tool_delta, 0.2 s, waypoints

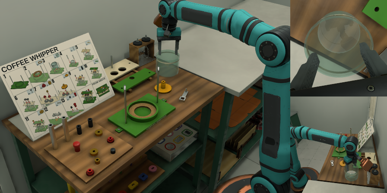R 114 734 1423, 1 100 0, -100 1 -4, 70. Base. Camera 847, 0 58 82, 100 0 0

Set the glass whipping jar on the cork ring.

R500501519 B500500500
